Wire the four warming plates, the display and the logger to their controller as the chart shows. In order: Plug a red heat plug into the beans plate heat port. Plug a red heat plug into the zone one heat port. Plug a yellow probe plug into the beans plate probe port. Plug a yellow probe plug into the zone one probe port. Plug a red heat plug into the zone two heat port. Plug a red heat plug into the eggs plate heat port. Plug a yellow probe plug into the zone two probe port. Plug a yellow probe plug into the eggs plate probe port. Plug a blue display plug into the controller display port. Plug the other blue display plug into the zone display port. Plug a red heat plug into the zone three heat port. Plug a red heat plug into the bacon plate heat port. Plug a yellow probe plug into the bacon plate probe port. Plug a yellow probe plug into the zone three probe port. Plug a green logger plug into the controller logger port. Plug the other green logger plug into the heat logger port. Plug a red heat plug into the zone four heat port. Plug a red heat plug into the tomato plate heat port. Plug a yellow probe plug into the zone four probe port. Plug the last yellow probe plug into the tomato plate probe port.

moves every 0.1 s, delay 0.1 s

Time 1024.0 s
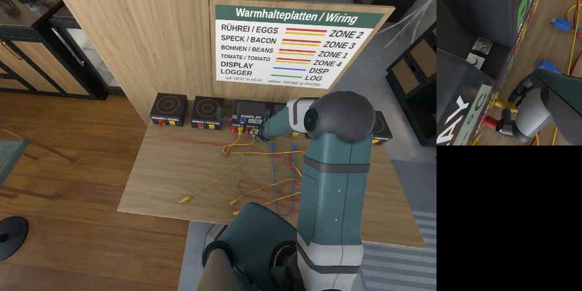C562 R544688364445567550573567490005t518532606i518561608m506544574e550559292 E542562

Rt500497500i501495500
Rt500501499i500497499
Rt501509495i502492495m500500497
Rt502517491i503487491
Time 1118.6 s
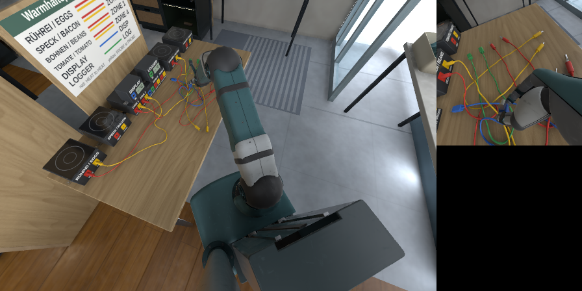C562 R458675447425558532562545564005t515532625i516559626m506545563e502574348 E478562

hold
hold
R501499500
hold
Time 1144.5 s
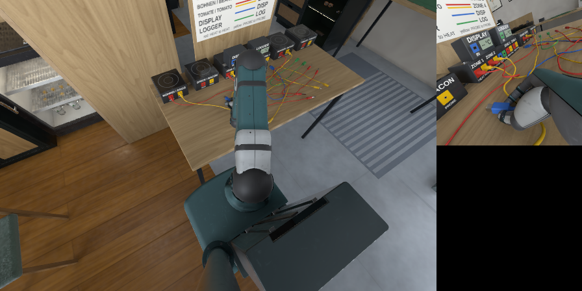C562 R514692429444547568577500563003t515536623i515563625m507545563e522583360 E470562

hold
hold
hold
hold
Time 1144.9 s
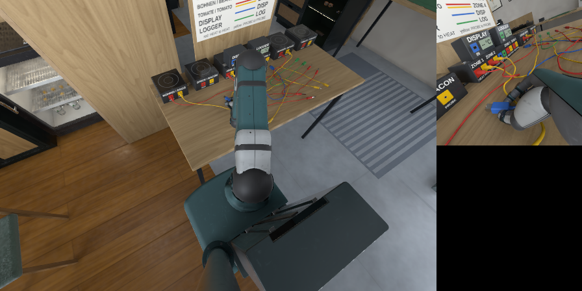C562 R514692429444547568577500563002t516537623i518563625m507545563e522583360 E470562

hold
hold
hold
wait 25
R504501502501501500500t501513496i500483494
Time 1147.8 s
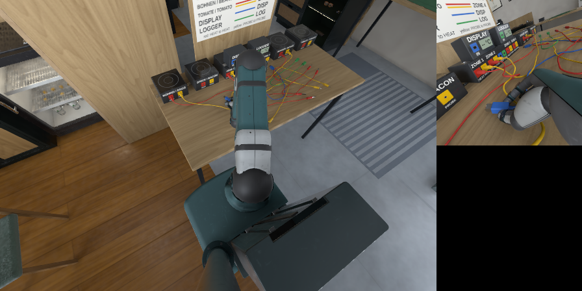C562 R514692429444547568577500563002t516537623i518563626m507545563e522583360 E470562

R507501504501502501500t500509498i499487496
R506501503t500506498i499491497
Rt500505498i501493498
Rt500504499i501495499m500500501
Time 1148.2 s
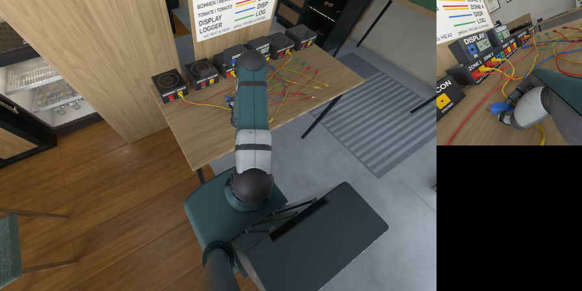C562 R516692430445546570578500562004t516534624i515562625m507545562e523584360 E470562

Rt500503499i501496499m500500502
Ri500497500m500500504
Rt499502500m499499504
Ri500498499m499499504
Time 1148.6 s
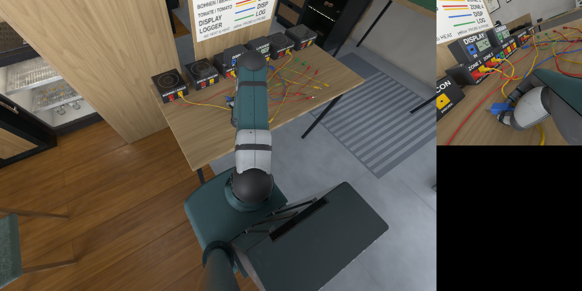C562 R516692430445546570578500562005t516534624i516562626m507544565e523584360 E470562

Rm500500504
Rt499504499i500496499
Rt500510497i501490497
Rt501516495i503483495m500500499
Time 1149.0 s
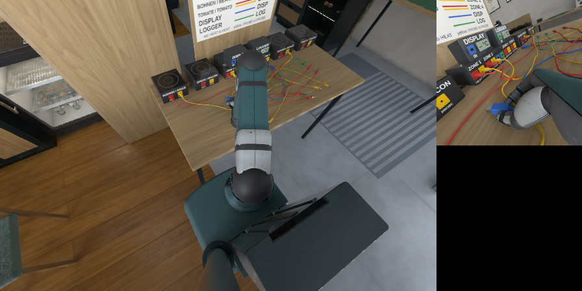C562 R516692430445546570578500562004t516534624i515563626m507544569e523584360 E470562

Rt501519493i503480493m500500497
hold
Rm500500497
Rm500500497
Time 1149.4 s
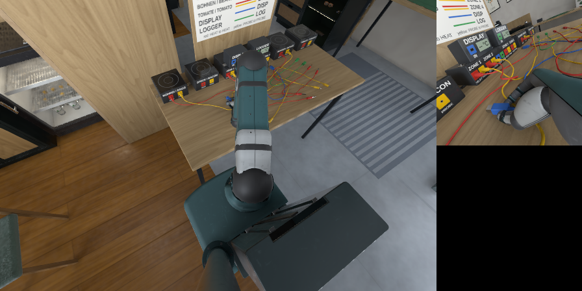C562 R516692430445546570578500562003t516535624i515561625m507544567e523584360 E470562

R501499500m500500497
R501492501
R502483502t501516494i503483494m500501498
R505477506500501500500t501510497i502489497
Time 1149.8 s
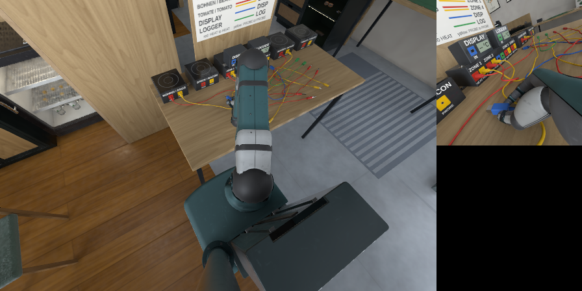C562 R517688430445546570578500562003t515535624i515561625m507544563e523580358 E470562

R510476511500502500500t501508498i502491498
R518478522500503499500i501491497
R525480531500504498500
R530483537500504498500
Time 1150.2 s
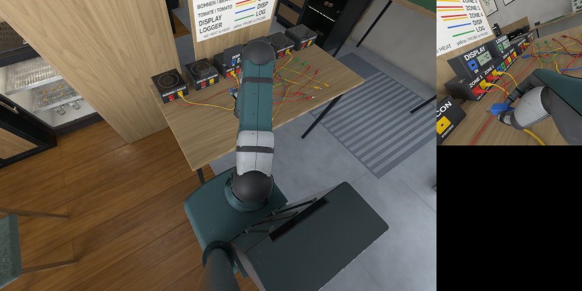C562 R524679440448546572581499559004t515534624i515561625m507545563e527574355 E470562

R533488539500505498500t501511497i502489497
R534495538500504498500t501513495i502488496
R534499537499504498500t501515495i502486496
R533501536499504499500t502517494i503484494
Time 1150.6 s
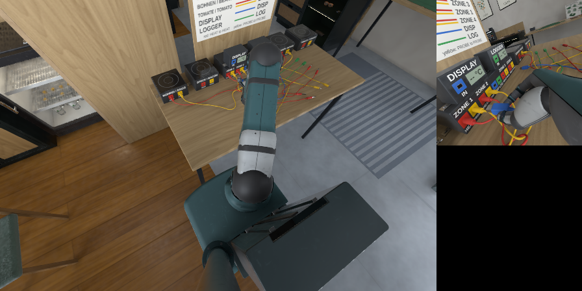C562 R536676455453548574584497554004t515535624i516561625m507545563e531576356 E470562

R531501534500504499500t502518493i503482493
R531502533500503498500t502519493i503481493
R530502532500503498500
R526505530
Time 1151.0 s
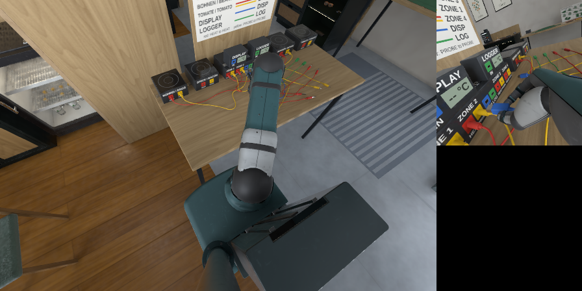C562 R549676470458549576586496551003t515535624i515561625m507545563e536585359 E470562

R520508528500502499500
R511513524500500499500
R503517519
R497517514500499500500
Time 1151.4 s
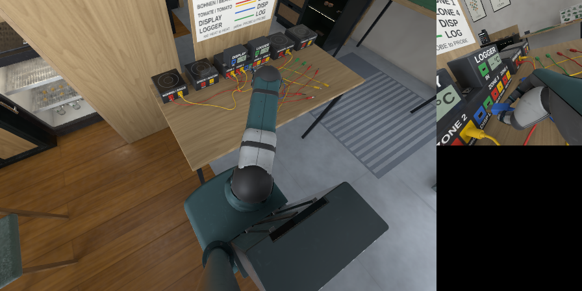C562 R555680482459550576587495549003t515535624i515561625m507545563e539598362 E470562

R496515511
R498508506
R500503501t501514496i502487496
R500500499t500509498i501492498
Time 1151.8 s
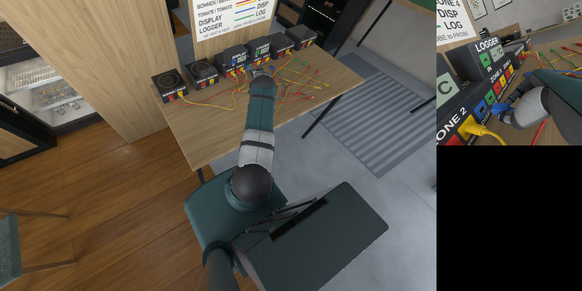C562 R554685486459550576586495550003t515535624i515561625m507545563e538608363 E470562

hold
Rt500508498i501492498
R499500501499500501500t500506498i501493498
R497500503498500503500i501494498m500500501
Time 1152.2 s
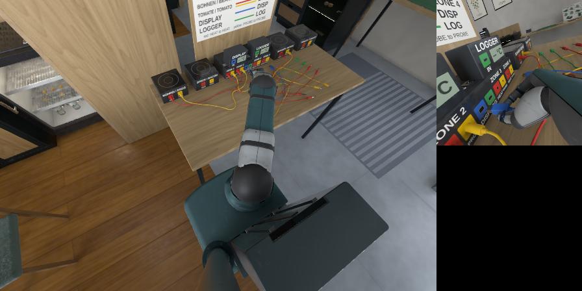C562 R554685486458550576586496550004t515534625i515562626m507545563e538608363 E470562

R496500504t500505498i501495498m500499502
R496500505499500502500i501496499m500499503
R497500506t501505499m500499503
R498500505m500500503
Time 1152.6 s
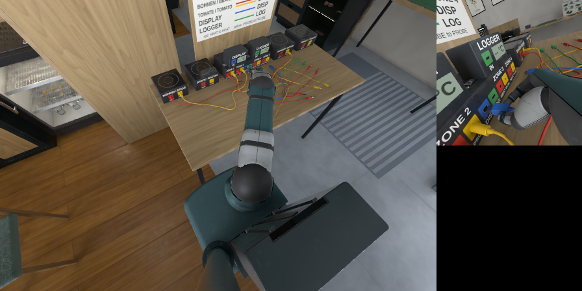C562 R552685488457550575587500550004t514534624i516562625m507544565e537609363 E470562

hold
R499500501t500504499
hold
hold
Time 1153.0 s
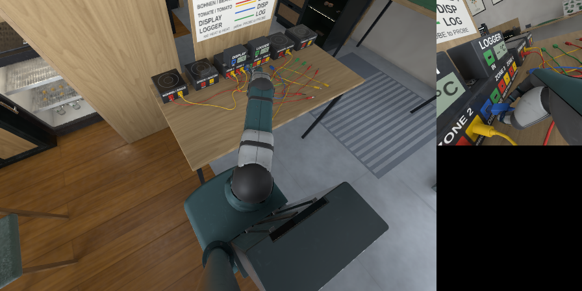C562 R552686489457550575586500550004t515534624i516562626m507544567e537611363 E470562

R499499500500500500500
R498498500
R497498500
R497498500
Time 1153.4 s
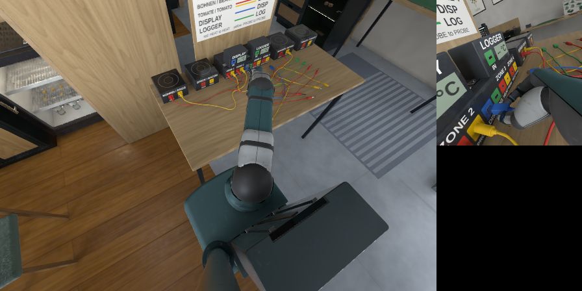C562 R551685489456550575586500550004t515534624i516562626m507544567e537611363 E470562

R497498500
R497499500500499500500
R497499500
hold
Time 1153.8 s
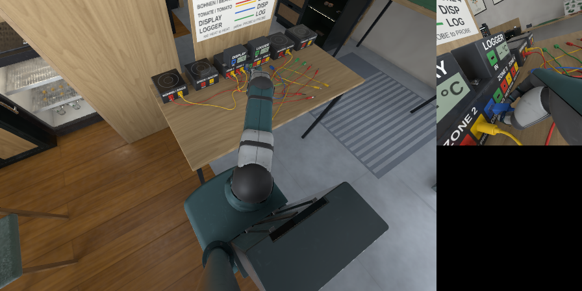C562 R550684489456550575586500551004t514534624i516562626m507544567e536610363 E470562

R499500500500500500500
hold
hold
hold
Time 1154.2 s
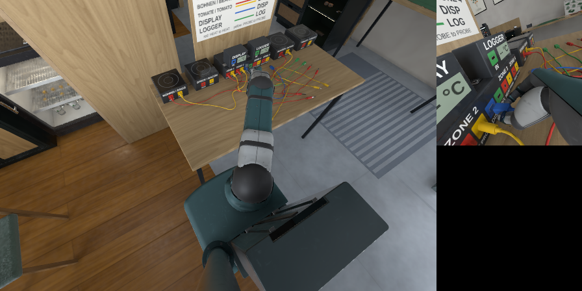C562 R550684489456550575586500551004t514534624i516562625m507544567e536609363 E470562

hold
hold
Rt501505499i500494499m499500501
Rt502510497i501489497
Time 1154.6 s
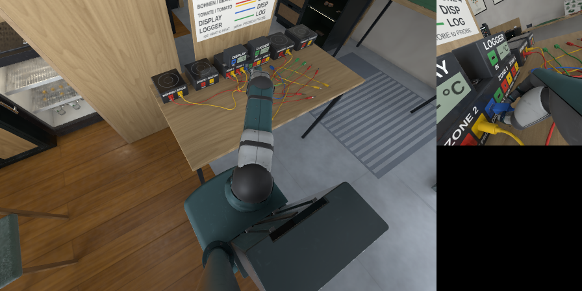C562 R550684489456550575586500551004t514534624i516562626m507544567e536609363 E470562

Rt502515495i502484495m500500499
Rt502516495m500500497
hold
Ri503484494m500500497
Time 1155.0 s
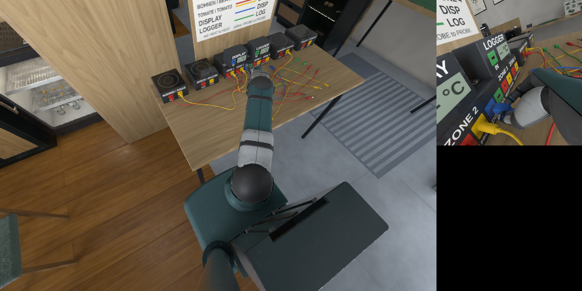C562 R550684489456550575586500551003t515535624i515561626m506544566e536609363 E470562

Rm500501498
hold
R499500501
hold
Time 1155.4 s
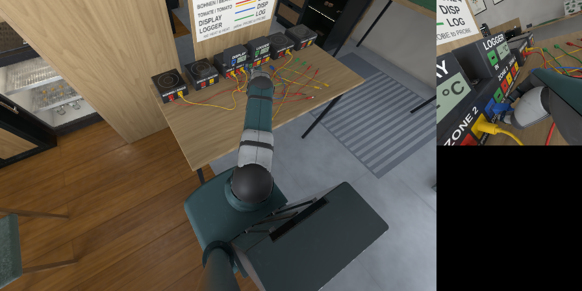C562 R550684489456550575586500551003t515535624i516561625m506545563e536610363 E470562

Rt502518494i503483494m500500499
Rt502521492i503479492
Rt503524490i504476490
Rt503527488i504473488
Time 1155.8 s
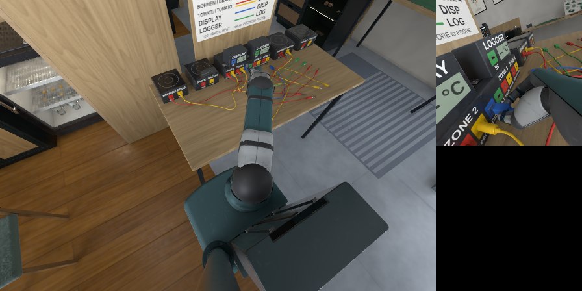C562 R550684489456550575586500551003t514535624i515561625m506545563e536610363 E470562

R498500500500500501500t503519493i504480493
R498500501501501503500t502515495i503484495
R497501502501501504500t502518494i502480493
R495501503501501503500t503522492i502477491
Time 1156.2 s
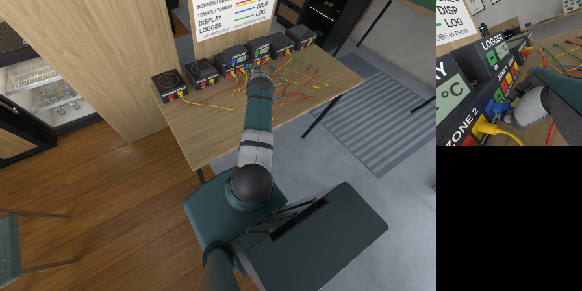C562 R550684489456548575587502550003t514536624i517562626m506545562e536610363 E470562

R495500504501500502500t504525490i504474489
R495500505t504528488i505471487
R495500505t505531486i506468485
R495499505t505532485i506467484
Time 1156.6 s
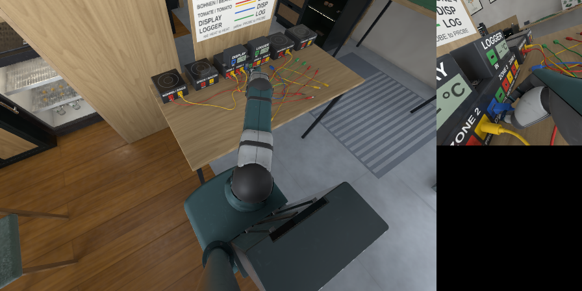C562 R549685490455547576587504549002t514536624i516562626m506545562e535612364 E470562

R494499506
R494500507500499500500t506531485
R493500507
R492500506
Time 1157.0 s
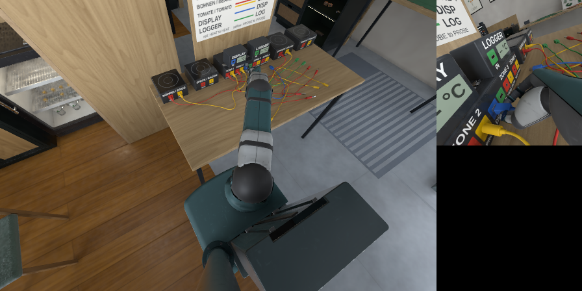C562 R549685491455547576587504549001t512537624i516562626m506545562e535613364 E470562

hold
hold
R495500502
R497499500
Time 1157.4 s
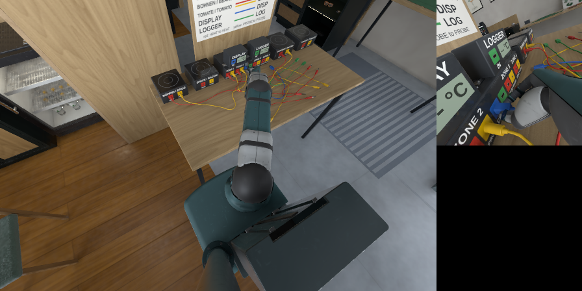C562 R548685492454547576587504550001t513537624i516562626m506545562e535614364 E470562

R499499499500500500500
R499499498
hold
R498499499
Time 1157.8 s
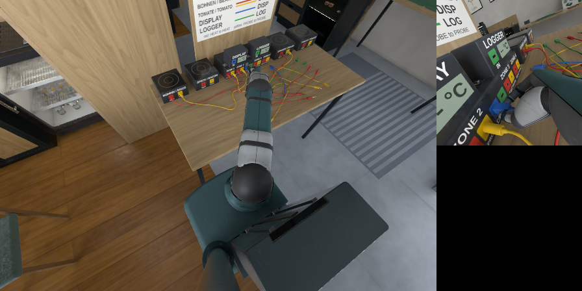C562 R549685491455547576587504549002t514537624i517562626m506545562e536612363 E470562

R499499499
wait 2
R498499500t504531484i505467483
R496499501
R496499502
R496500503
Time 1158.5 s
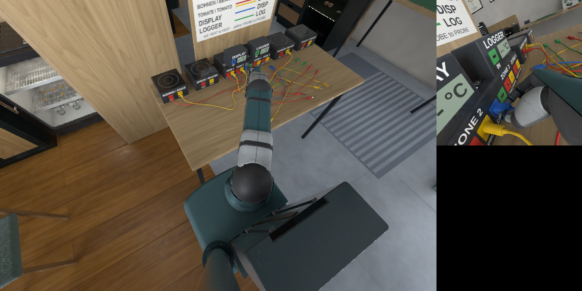C562 R549685491454547576587504549002t513537624i516562626m506545562e535613364 E470562

R495500504
R494500505500499500500
hold
R494499504
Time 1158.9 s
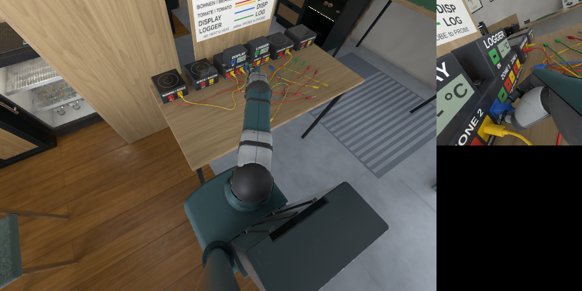C562 R548685492454547576587505550002t512537623i516561625m506545562e535614364 E470562

hold
R494500504
hold
R496500503
R498500501501500500500t504524490i504474489
R498500501t501508497i501491497
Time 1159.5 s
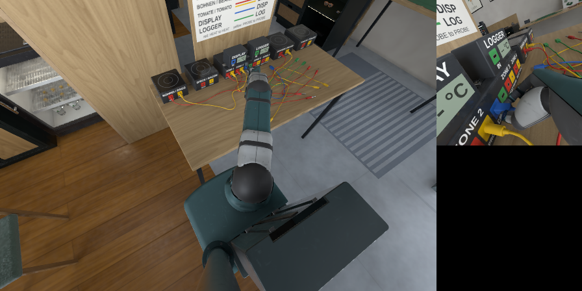C562 R548685492454547576587505550002t512537623i516562626m506545562e535614364 E470562

R498499501t500499500i499501500
Rt499497500i498503500
Ri499502500
R498500501
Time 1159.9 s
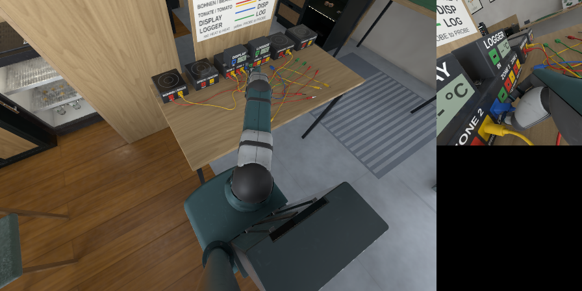C562 R548685492454546576587504549006t512535623i516565626m506545562e535614364 E470562

R500500500
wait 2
R499500500
hold
R500499499
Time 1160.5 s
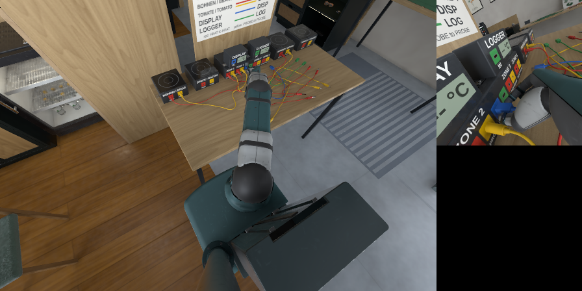C562 R548685492454546576587504550007t512534623i515566626m506545562e535614364 E470562

R504496494500501500500
R508492488t500492500i500505499m500500502
R509488484500502500500t501488500i500509499
R509484483t502489501i500507500m500499507
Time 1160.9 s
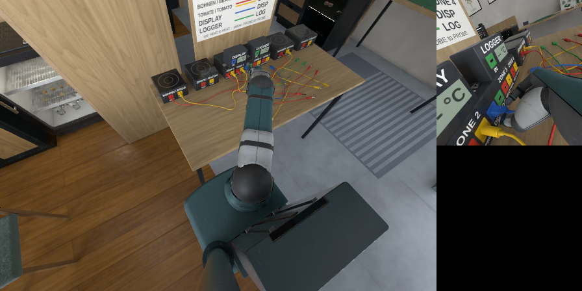C562 R551681487456546577588504548015t513528624i515570625m506545564e537605363 E470562

R507476480499501500500t502493501m500500506
R503469477498500499500m500500506
R489470474496497496500m500500505
R473475472494494494500m500499504
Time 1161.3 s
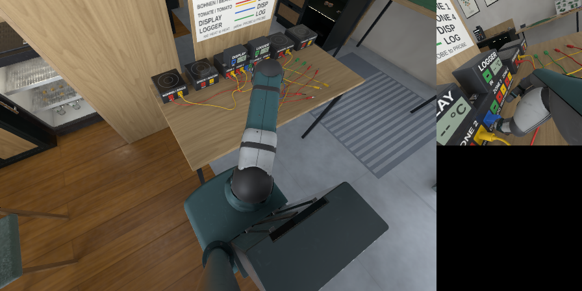C562 R551670477457549575588503548023t514521624i515574626m506544571e537586359 E470562

R463482472493492493500t501500500m500500502
R459488472492490492500m500500501
R457493471492489492500m500500501
R456496471493489492500
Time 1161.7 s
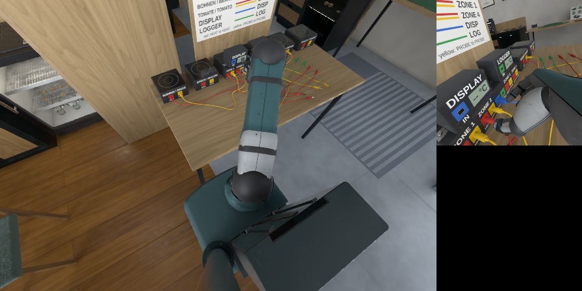C562 R538665465454560565582500558023t515521624i515574626m506544573e532573354 E470562

R456498471493488492500
R456499471492488492500
R456499471493487492500
R456499471493487492500
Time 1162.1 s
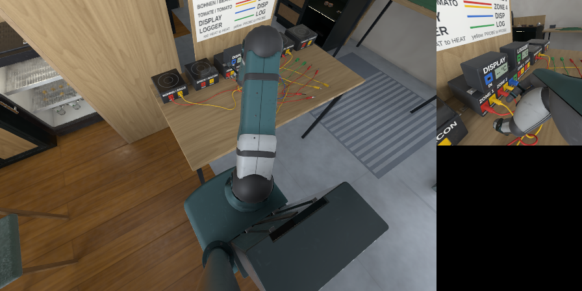C562 R520664452452572550570497571023t515521624i515574626m506544574e525562348 E470562

R456499471493487492500
R455499470494486492500
R455499471494485492500
R455499471494485492500
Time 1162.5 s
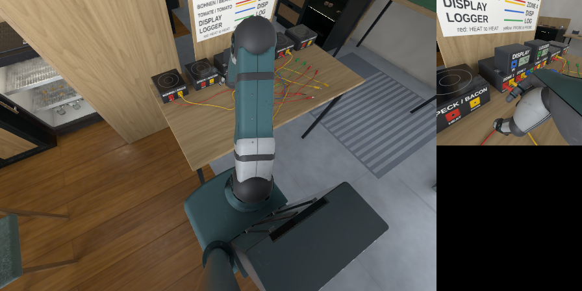C562 R500664436454583531552497586023t515521624i515574626m506544574e516553341 E470562

R455499470494484492500
R455500470495484492500
R457499472495484493500
R461499474496485493500
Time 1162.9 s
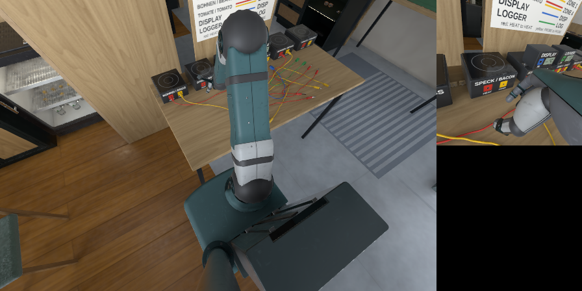C562 R484664424458589517533498595023t515521624i515574626m506544574e510550336 E470562

R470500480497489495500
R479500486498492497500
R488499493
R495500498499499500500
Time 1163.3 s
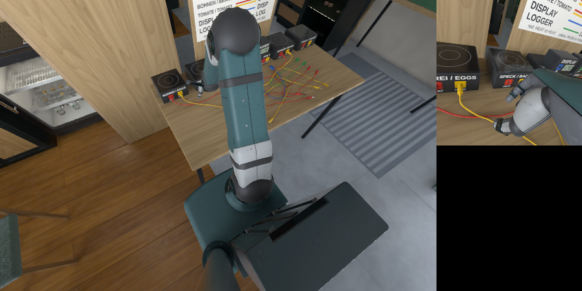C562 R473664416463593507518499598023t515521624i515574626m506544574e506547332 E470562

hold
R499500500
hold
B498500494
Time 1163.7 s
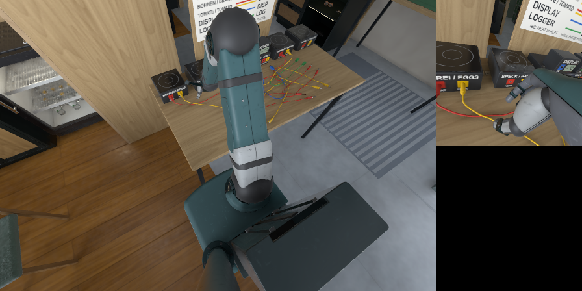C562 R472664416463593507518500598023t515521624i515574626m506544574e505547332 E470562

B496500484
B493500472
R501500500 B490500461
R501500500 B487501451
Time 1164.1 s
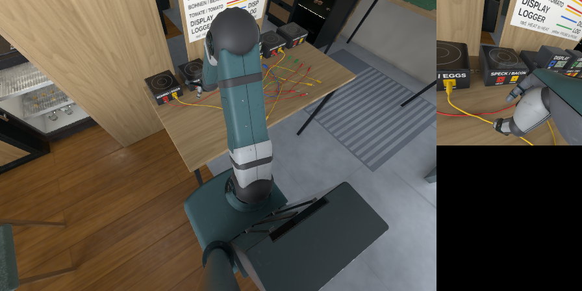C562 R473664416463593507518500598023t515521624i515574626m506544574e505547332 E470562

B484501443
R501500500500500500500 B482501436
R501499500 B481501431
B480501426
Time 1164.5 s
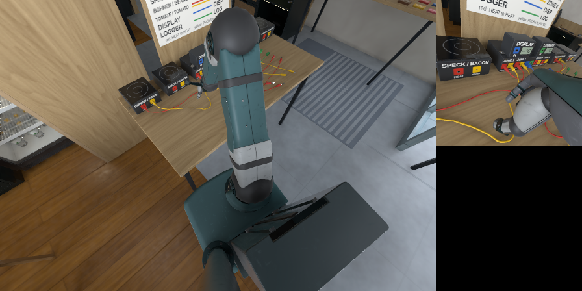C562 R473664416463593507518500598023t515521624i515574626m506544574e505547332 E470562

B480501424
B479502422
B479502424
R501500500 B480501429
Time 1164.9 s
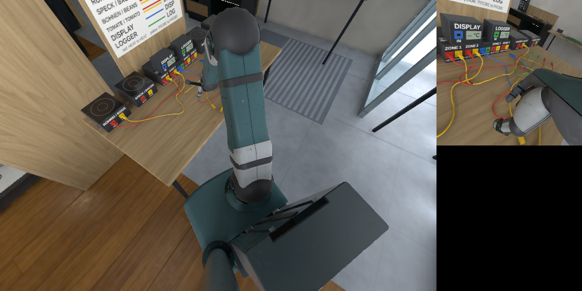C562 R473664416463593507518500598023t515521624i515574626m506544574e503547332 E470562

B482501433
B483501437
R500500500 B485501445
B487501454
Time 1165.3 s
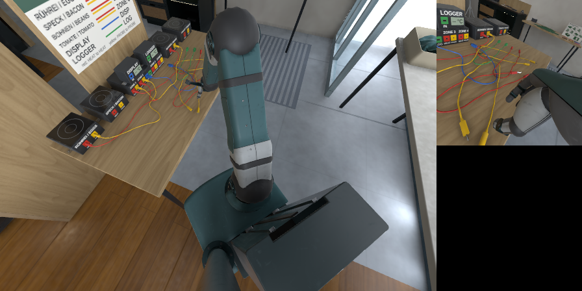C562 R473664416463593507518500598023t515521624i515574626m506544574e505547332 E470562

B490501464
R499500500 B493500475
B497500487
R499500500 B501500494
